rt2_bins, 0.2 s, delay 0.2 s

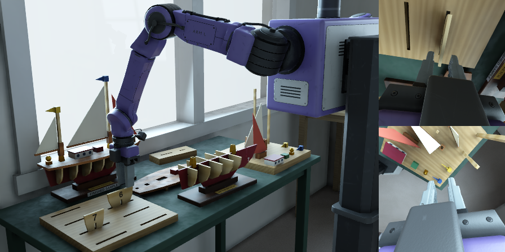R 523 -368 281, 0 0 -100, 81 -58 0, 24. L 493 405 93, 0 0 -100, 100 7 0, 30. Base. Camera -639 1109 598, 74 -63 -24, -66 -75 -2

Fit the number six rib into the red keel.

0 128 128 128 128 128 128 189 128 128 124 128 127 130 174 128 128 128
